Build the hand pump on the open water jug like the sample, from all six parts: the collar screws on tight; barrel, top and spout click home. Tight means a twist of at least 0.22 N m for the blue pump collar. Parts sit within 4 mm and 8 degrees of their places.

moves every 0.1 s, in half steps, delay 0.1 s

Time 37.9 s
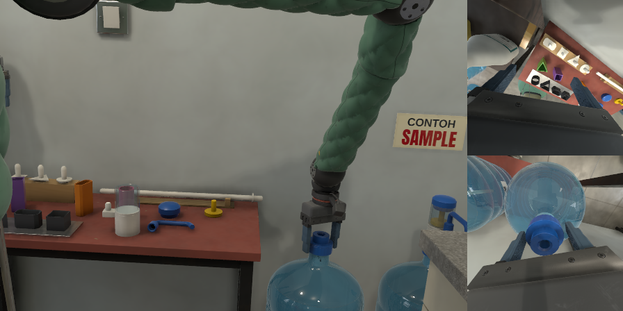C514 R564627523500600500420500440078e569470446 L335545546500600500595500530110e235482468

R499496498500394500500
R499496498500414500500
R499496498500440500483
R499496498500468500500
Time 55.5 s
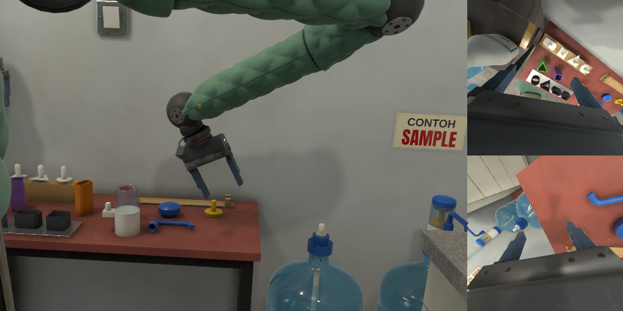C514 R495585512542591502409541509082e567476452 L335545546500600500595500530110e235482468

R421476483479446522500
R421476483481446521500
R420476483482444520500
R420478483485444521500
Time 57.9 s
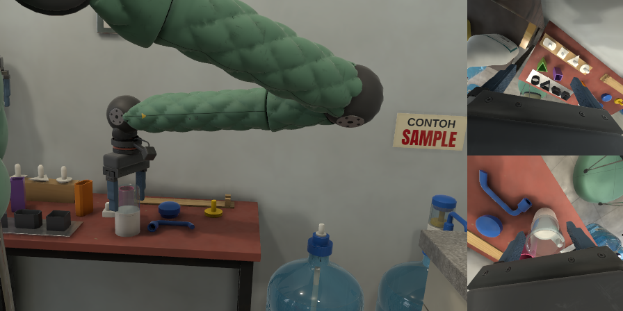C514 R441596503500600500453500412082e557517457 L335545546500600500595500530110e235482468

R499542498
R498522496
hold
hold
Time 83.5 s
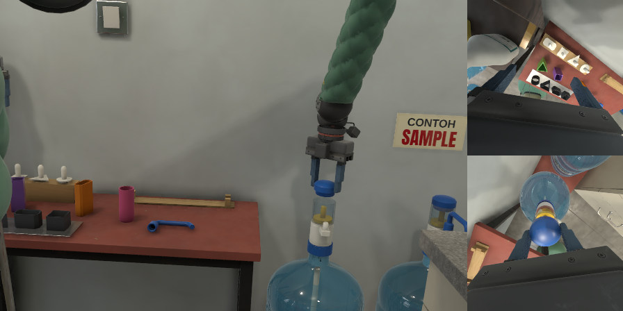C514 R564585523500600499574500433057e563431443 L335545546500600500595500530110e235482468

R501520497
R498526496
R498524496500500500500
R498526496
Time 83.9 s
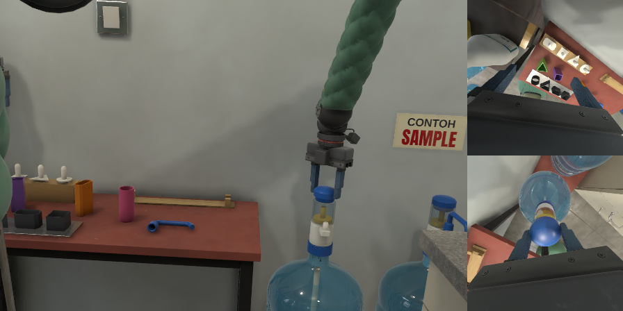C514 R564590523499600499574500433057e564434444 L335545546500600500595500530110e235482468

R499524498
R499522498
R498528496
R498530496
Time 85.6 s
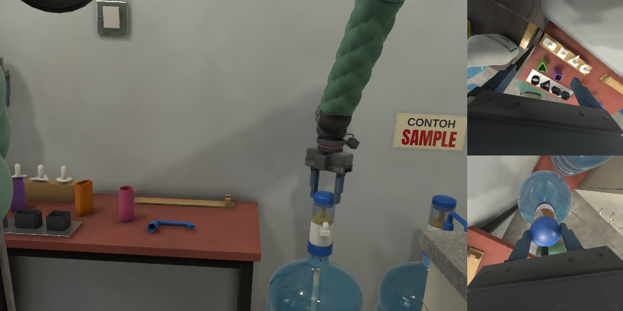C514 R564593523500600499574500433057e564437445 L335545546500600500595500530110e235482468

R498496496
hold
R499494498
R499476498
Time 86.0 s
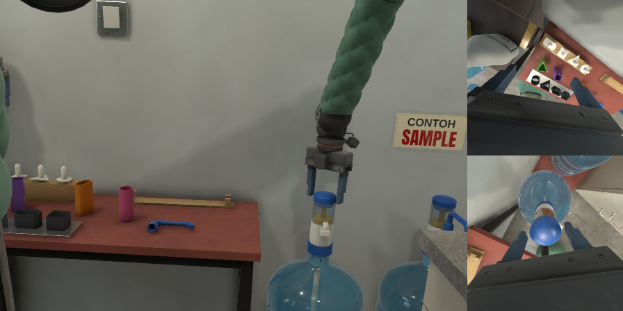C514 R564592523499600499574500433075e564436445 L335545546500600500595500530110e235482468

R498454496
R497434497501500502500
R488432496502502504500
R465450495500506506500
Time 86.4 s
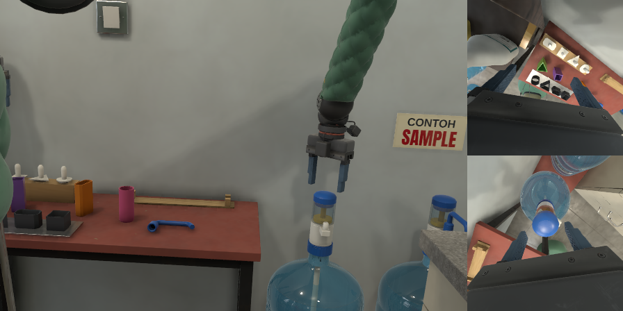C514 R563581523498600500573501432075e563427441 L335545546500600500595500530110e235482468

R438476491498510512460
R409500490497518525460
R390514489497528536460
R381522488495532541475
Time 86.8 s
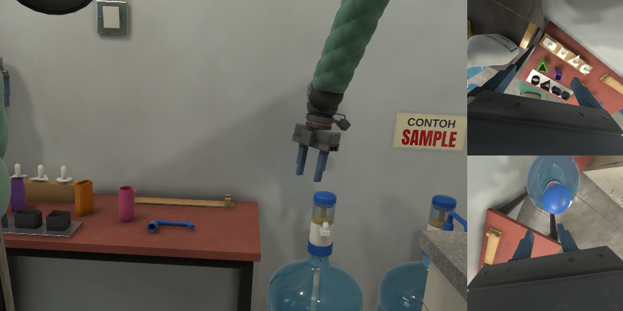C514 R545580522482598500563511423029e564429439 L335546546500600500595500530110e235482468

R381522488492534544500
R380524487489534546500
R381524488486532545500
R378526487484530545500
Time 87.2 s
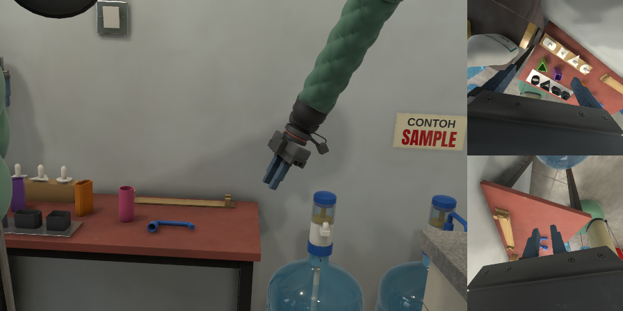C514 R524585520455590500540520411022e567438438 L335545546500600500595500530110e235482468

R379526489482530546500
R383526488480528547500
R387528488478526546500
R389530487475524545500
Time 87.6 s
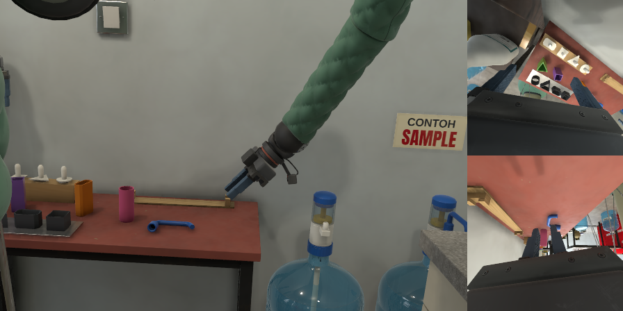C514 R496592518426567502511514402022e570458442 L335545546500600500595500530110e235482468

R389532487474520543500
R399536490480514534500
R407544489485510526500
R437540494492506512500
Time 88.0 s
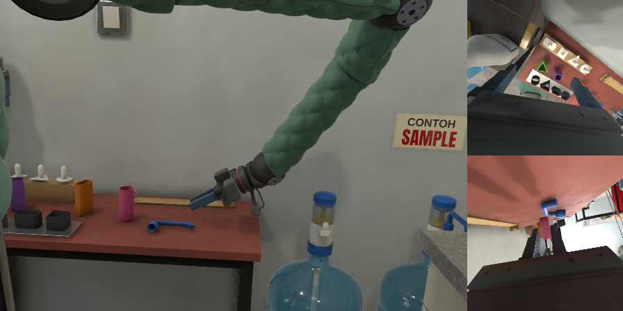C514 R476599517412547502498500400022e569472447 L335545546500600500595500530110e235482468

R461532494496504506500
R483516496
R494504496
hold
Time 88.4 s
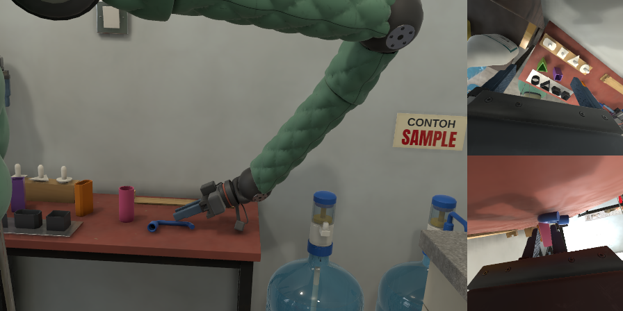C514 R468605516410543503496497400022e567482451 L335545546500600500595500530110e235482468

hold
R482506499502498499500
R464516497
R458518498
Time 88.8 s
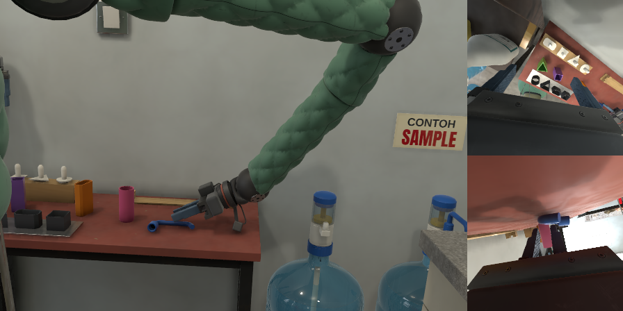C514 R466606516410544502496498400022e567483452 L335545546500600500595500531110e235482468

R462514498
R475506497
hold
hold
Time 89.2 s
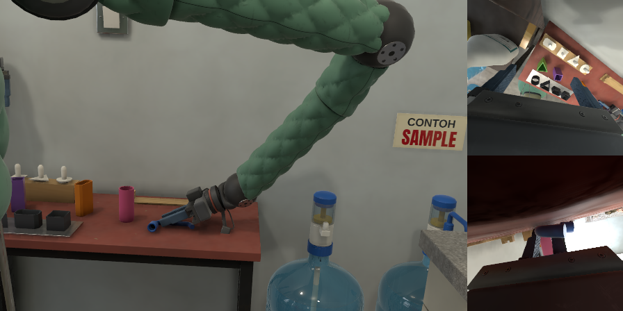C514 R460609516410544502496498400022e565489454 L335546546500600500595500530110e235482468

R501498497500500500478
R499498498
hold
hold
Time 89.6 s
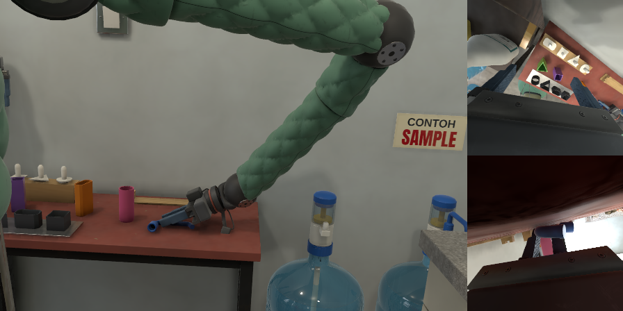C514 R460610516410544502496498400012e565489454 L335545546500600500595500530110e235482468

hold
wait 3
R499476498
R501454497
R509440496498504501500
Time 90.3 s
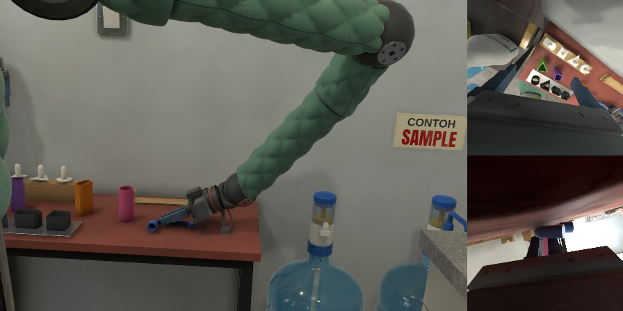C514 R460607516410544502496498400010e566486453 L335545546500600500595500530110e235482468

R520434496494512507500
R541442494487524516500
R560452493479536524500
R563464496474540530500
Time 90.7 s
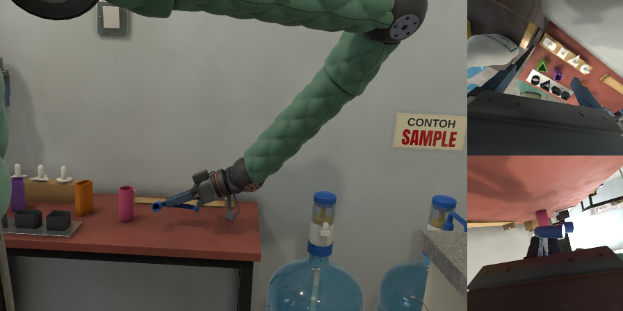C514 R466595515408538511484490402010e568474448 L335545546500600500595500530110e235482468

R556468499470538536500
R544474497467534540500
R542474496464532543500
R540472497462528544500
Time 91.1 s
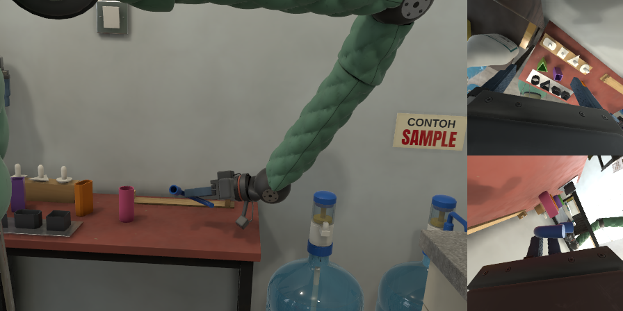C514 R478589515406517530466461415010e569471446 L335545546500600500595500531110e235482468

R537472496462524544500
R537474496463520546500
R537474496463518546500
R537474496461514546500
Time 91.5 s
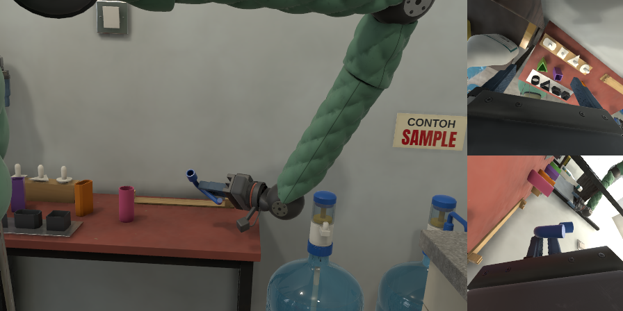C514 R485584515409499542469432433010e569471446 L335545546500600500595500530110e235482468

R535474496461512548500
R535474496460510551500
R534476494460506551500
R534476494461504548500
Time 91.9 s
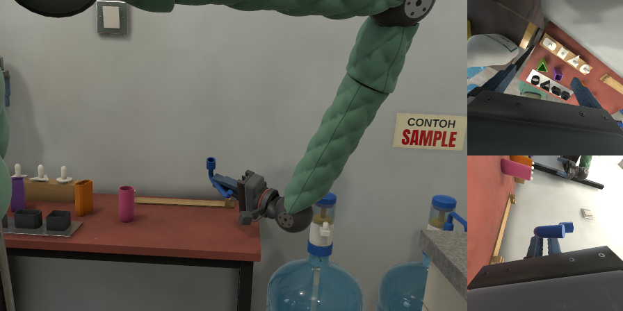C514 R493579515417482553493409459010e569472446 L335545546500600500595500530110e235482468

R534476494462504550500
R535476496463502552500
R535478496463500552500
R537478496463500552500
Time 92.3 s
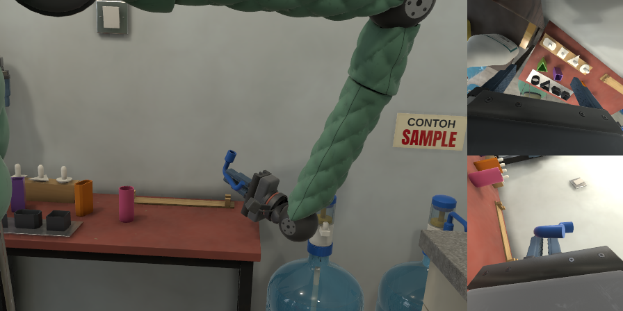C514 R502575514429468563532406489010e569473446 L335545546500600500595500530110e235482468

R536478494463500552500
R534478494465498551500
R534478494466498553500
R537478496466498555500
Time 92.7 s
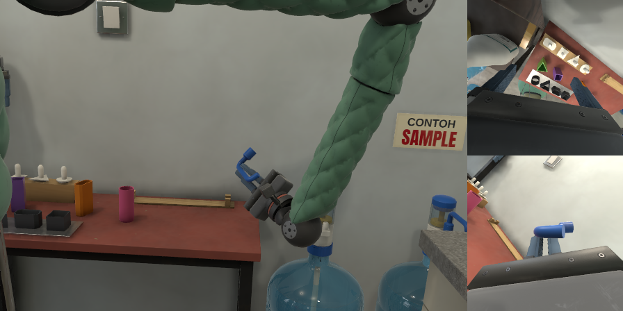C514 R509571513440462571561421510010e569472446 L335545546500600500595500530110e235482468

R537480496467498552500
R537482496468498554500
R537482496469498556500
R539484495470498558500
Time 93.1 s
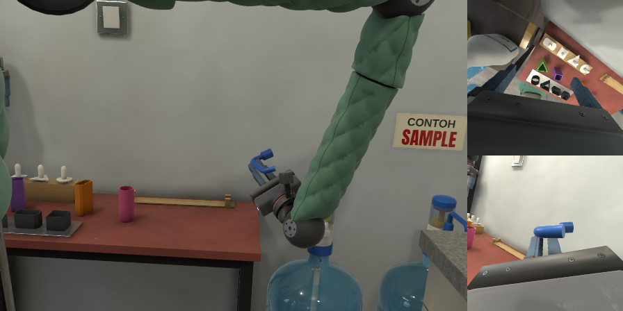C514 R518567513457460581588461528010e569468445 L335545546500600500595500530110e235482468

R539484495472500557500e504488488
R539486495473500556500e503486490
R541488494474502558500e500486496
R543492493476504557500e500486496
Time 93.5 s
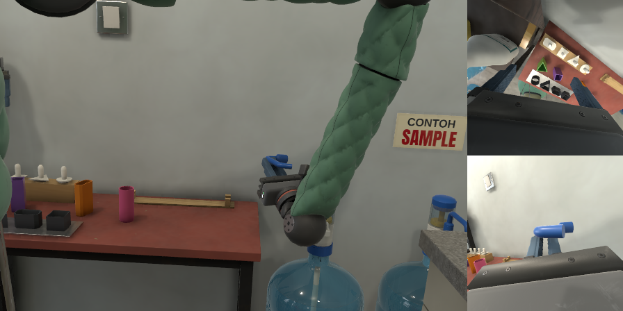C514 R527565512473462589595507532010e570463443 L335545546500600500595500530110e235482468

R543492495477506559500
R545494494479508559500
R544498493480510558500
R546502492485512558500
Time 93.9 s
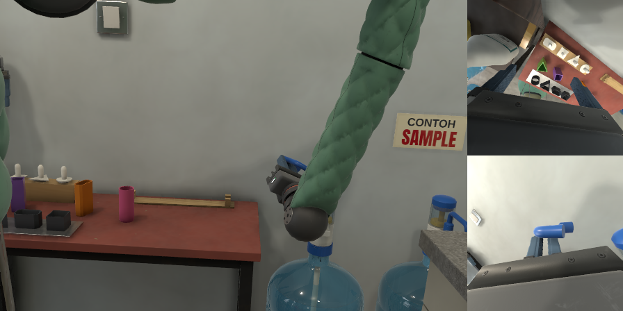C514 R537564511492470595583551523010e570458441 L335545546500600500595500530110e235482468

R548508491486516560500
R548514491488520559500
R548520491491522558500
R549528488495526556500
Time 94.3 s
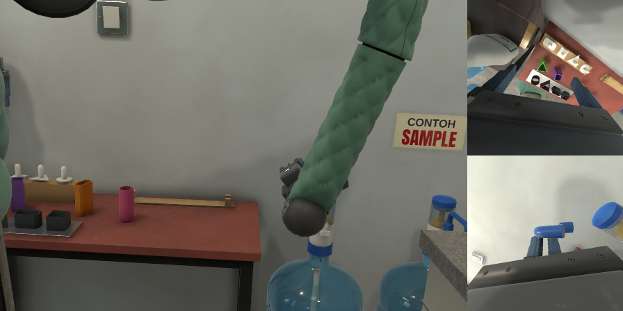C514 R547567510515482597555583507010e570456440 L335545546500600500595500530110e235482468

R551540488499528555500
R557554487502528547500
R556562488504526535500
R537556491503518523500
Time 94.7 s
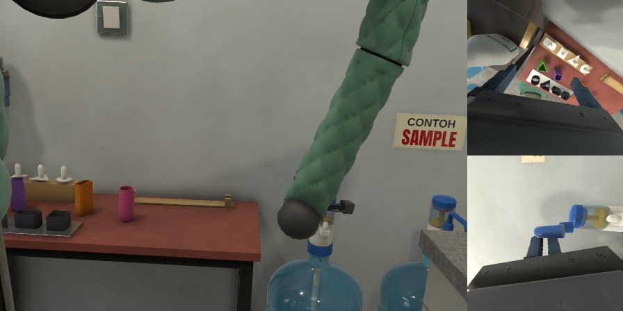C514 R559577508539492592521598500010e570462441 L335545546500600500595500530110e235482468

R515544494500510511500
R503520497
R498504496
hold
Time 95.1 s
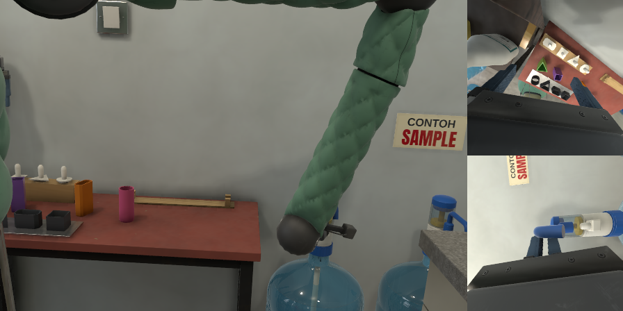C514 R563586507545495589514599499010e570467443 L335545546500600500595500530110e235482468

hold
R499506503503502501500
R498516505
R497524503
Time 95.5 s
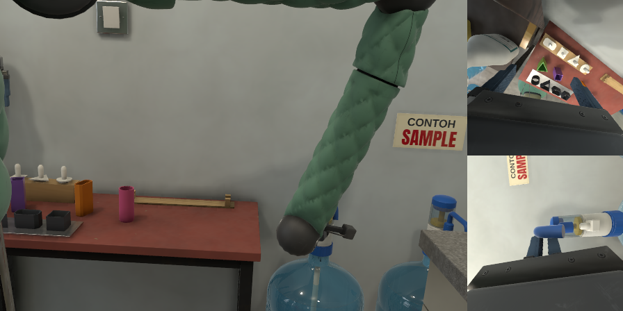C514 R563586507546494589514599499010e570468443 L335545546500600500595500530110e235482468

R497526499
R498524496
R498522496
R498522496
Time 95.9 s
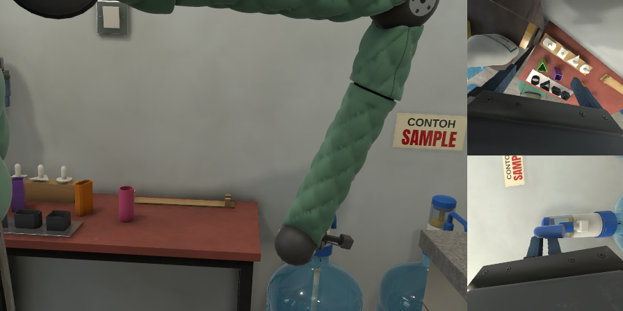C514 R563592508546494589513599500010e569474445 L335545546500600500595500530110e235482468

R498518496
R498514496
R499512498
R500500500
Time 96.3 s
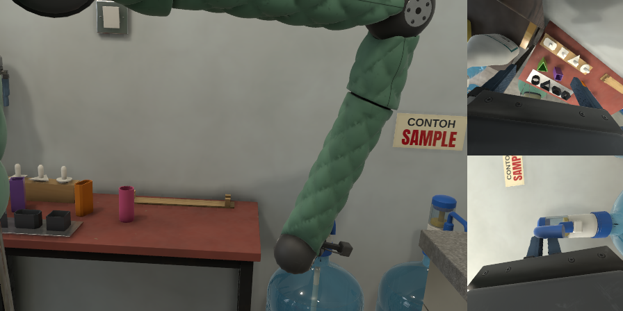C514 R562595508546491588515599502010e569478446 L335545546500600500595500531110e235482468

R498490501
R497490499
R497490497
hold
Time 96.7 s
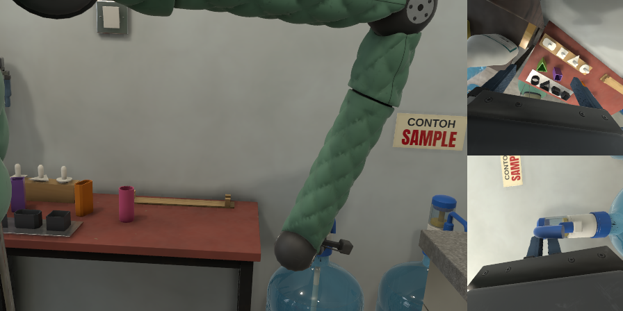C514 R563594508546494588514599500010e569476445 L335546546500600500595500530110e235483468

hold
R498492496501500502515
hold
hold
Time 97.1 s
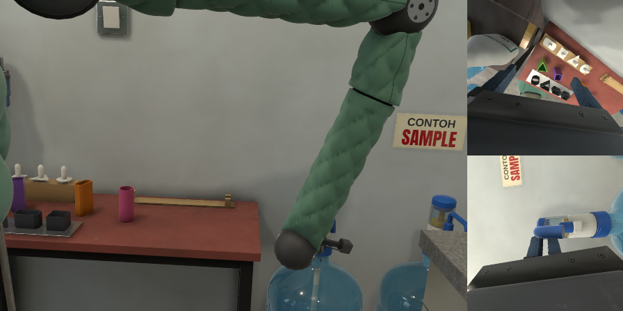C514 R563594508546494588513599499010e569476445 L335545546500600500595500530110e235482468

R498494496
R498498496
R493498483
R485500469
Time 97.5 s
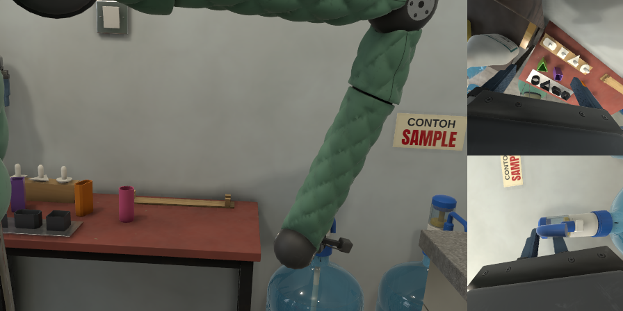C514 R562593508546494588513599500025e569476445 L335545546500600500595500530110e235482468

R475500456
R467500451500500500534
R450498462
R433498478
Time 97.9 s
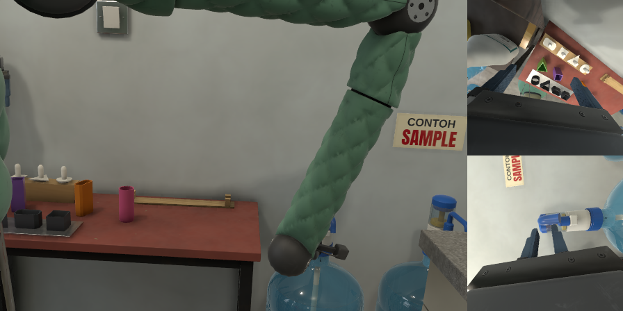C514 R558594500546494588513599500025e569477445 L335545546500600500595500530110e235482468

R421498491
R421498498
R435496499
R456496499
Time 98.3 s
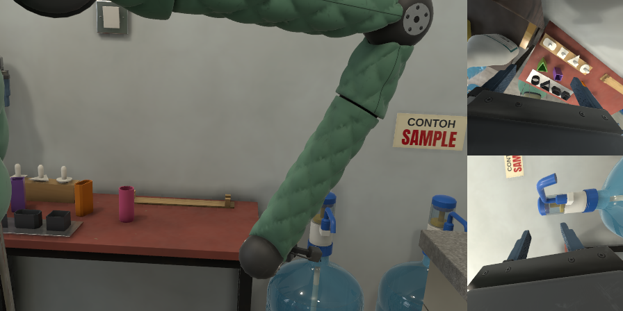C514 R542594498547495588513599500059e569482446 L335545546500600500595500530110e235482468

R480496499
hold
hold
hold
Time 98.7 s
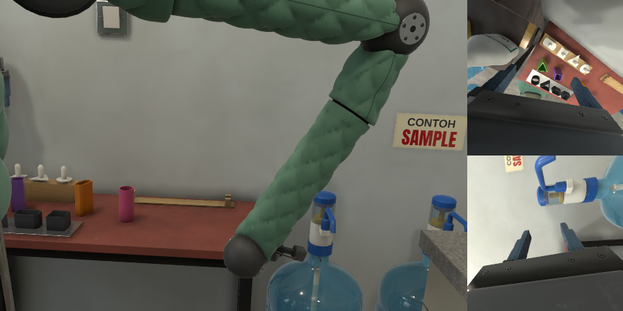C514 R537594498546494588513599500059e568485447 L335545546500600500595500530110e235482468

hold
hold
hold
hold
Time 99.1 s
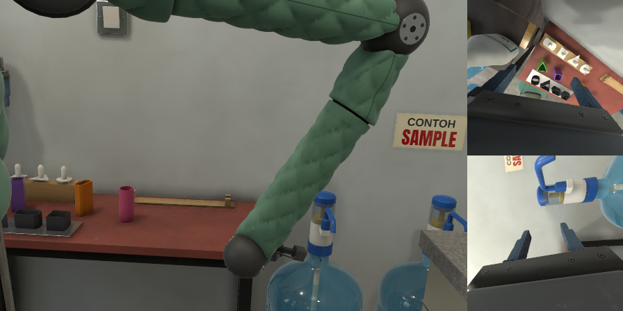C514 R537594498546494588513599500059e568485447 L335545546500600500595500530110e235482468

hold
hold
hold
hold
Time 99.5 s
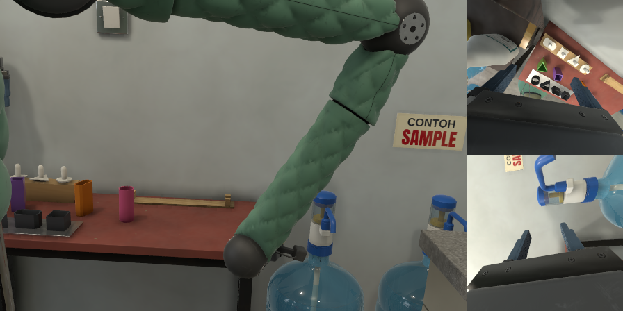C514 R537594498546494588513599500059e568485447 L335545546500600500595500530110e235482468

done
